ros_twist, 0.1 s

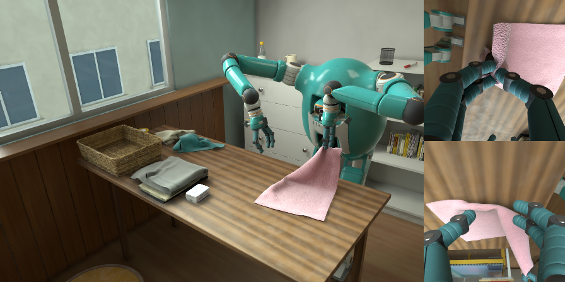R 439 -142 904, 1 34 -94, -100 -1 -1, 50, tips 0 -34 146, 12 33 147, -12 33 147. L 347 101 943, 6 0 -100, 98 20 6, 0, tips 0 10 145, 12 -6 146, -12 -5 146. Base. Camera 1603 653 1557, -66 -64 -40, -67 74 -6

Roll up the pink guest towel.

right_twist: {linear: {x: 0.000, y: 0.000, z: 0.000}, angular: {x: 0.00, y: 0.00, z: 0.00}}
right_gripper: {position: 0.051}
right_thumb: {thumb_x: 0.000, thumb_y: 0.000, thumb_z: 0.000}
right_index: {index_x: 0.000, index_y: 0.000, index_z: 0.000}
right_middle: {middle_x: 0.000, middle_y: 0.000, middle_z: 0.000}
left_twist: {linear: {x: -0.021, y: 0.001, z: -0.168}, angular: {x: 0.03, y: 0.11, z: -0.35}}
left_gripper: {position: 0.000}
left_thumb: {thumb_x: 0.000, thumb_y: 0.000, thumb_z: 0.000}
left_index: {index_x: 0.000, index_y: 0.000, index_z: 0.000}
left_middle: {middle_x: 0.000, middle_y: 0.000, middle_z: 0.000}
cmd_vel: {linear: {x: 0.000, y: 0.000}, angular: {z: 0.00}}
